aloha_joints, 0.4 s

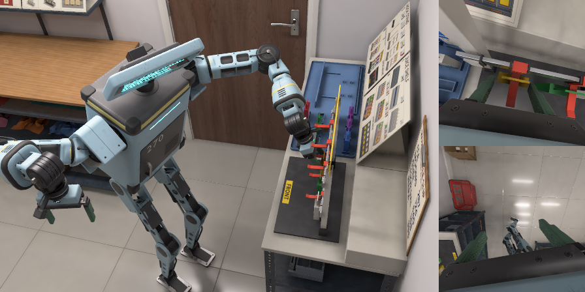R joints 61 128 -20 114 127 -103 62, 221 -508 434, 0 -1 -100, -82 -57 1, 110. L joints 112 47 -114 93 61 -60 78, 607 332 111, 46 17 -87, 34 -94 0, 70. Torso joints 472. Base. Camera 1097 -832 1448, -47 54 -70, 81 58 -10
[1.957, 0.827, -1.984, 1.625, 1.066, -1.045, 1.366, 0.64, 1.057, 2.238, -0.349, 1.985, 2.217, -1.800, 1.085, 1.00, 0.472, 0.000, 0.000, 0.000]

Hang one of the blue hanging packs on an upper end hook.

[2.029, 0.923, -2.000, 1.931, 0.999, -1.185, 1.531, 0.64, 1.051, 2.235, -0.350, 1.987, 2.214, -1.796, 1.088, 1.00, 0.474, 0.000, 0.000, 0.000]
